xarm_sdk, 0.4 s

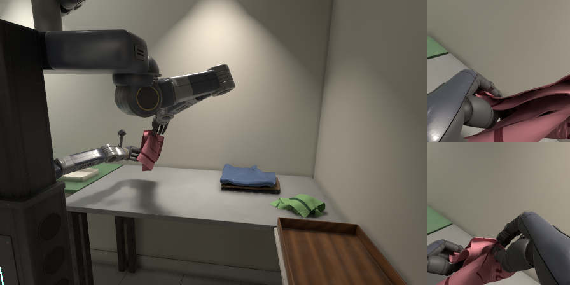R 586 -40 1050, 29 40 -87, 88 24 40, 0, tips 14 45 121, 18 60 125, 5 59 126, -13 53 121, -28 55 110. L 610 12 937, 62 -72 -31, -76 -65 0, 0, tips 17 -48 120, 19 -60 126, 4 -50 123, -13 -50 122, -27 -52 110. Base. Camera -549 -515 1259, 97 14 -21, 15 -99 2
right.set_servo_cartesian([586.1, -39.8, 1049.7, 155.0, -16.6, 112.5])
right.set_gripper_position(0)
right.move_thumb(14.4, 45.4, 121.1)
right.move_index(17.6, 60.3, 125.3)
right.move_middle(4.6, 59.1, 125.6)
right.move_ring(-12.9, 53.1, 121.3)
right.move_little(-28.0, 54.6, 109.6)
left.set_servo_cartesian([609.8, 12.2, 936.8, 179.9, -72.2, -49.3])
left.set_gripper_position(0)
left.move_thumb(17.2, -48.1, 120.3)
left.move_index(19.4, -59.8, 126.2)
left.move_middle(4.2, -50.2, 123.0)
left.move_ring(-12.7, -49.9, 121.7)
left.move_little(-27.3, -52.0, 109.6)
base.move(0.0, 0.0, 0.0)

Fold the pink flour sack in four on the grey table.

right.set_servo_cartesian([586.1, -39.9, 1050.2, 155.0, -16.6, 112.5])
right.move_thumb(19.7, 71.2, 106.8)
right.move_index(19.6, 38.8, 116.3)
right.move_middle(4.9, 47.3, 120.1)
right.move_ring(-12.8, 52.7, 121.1)
right.move_little(-27.9, 54.5, 109.6)
left.set_servo_cartesian([609.9, 12.5, 936.2, 179.8, -72.1, -49.2])
left.move_thumb(20.1, -71.4, 106.9)
left.move_index(19.8, -35.5, 116.0)
left.move_middle(5.1, -44.5, 120.2)
left.move_ring(-12.7, -48.9, 121.7)
left.move_little(-27.1, -52.1, 109.6)
base.move(0.0, -0.1, 0.0)
